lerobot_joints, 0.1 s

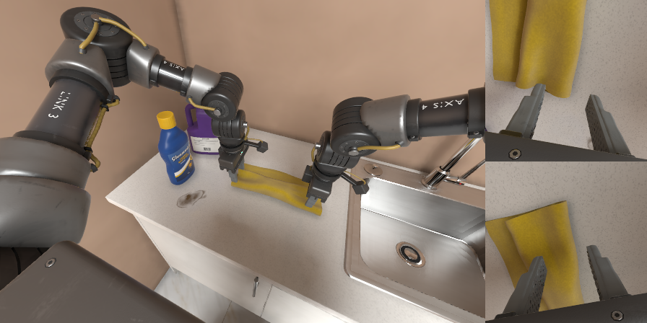R joints 115 -2 -124 97 -51 12 -82, 527 -10 90, 15 6 -99, -99 -1 -15, 46. L joints 114 31 -123 112 -61 4 79, 524 230 91, 15 -3 -99, -99 -1 -15, 46. Torso joints 768. Base. Camera 121 35 559, 67 30 -68, 41 -91 0
{"right_j1.pos": 114.9, "right_j2.pos": -1.6, "right_j3.pos": -123.9, "right_j4.pos": 96.7, "right_j5.pos": -50.9, "right_j6.pos": 12.3, "right_j7.pos": -82.3, "right_grip.pos": 41, "left_j1.pos": 113.8, "left_j2.pos": 30.5, "left_j3.pos": -122.7, "left_j4.pos": 111.9, "left_j5.pos": -60.8, "left_j6.pos": 3.7, "left_j7.pos": 78.9, "left_grip.pos": 42, "t1.pos": 767.6, "forward.pos": 0.0, "left.pos": 0.0, "turn_left.pos": 0.0}

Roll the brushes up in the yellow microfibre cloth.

{"right_j1.pos": 115.0, "right_j2.pos": -1.6, "right_j3.pos": -123.8, "right_j4.pos": 96.7, "right_j5.pos": -51.0, "right_j6.pos": 12.7, "right_j7.pos": -82.4, "right_grip.pos": 41, "left_j1.pos": 113.8, "left_j2.pos": 30.5, "left_j3.pos": -122.7, "left_j4.pos": 111.8, "left_j5.pos": -60.8, "left_j6.pos": 4.1, "left_j7.pos": 78.8, "left_grip.pos": 42, "t1.pos": 767.6, "forward.pos": 0.0, "left.pos": 0.0, "turn_left.pos": 0.0}
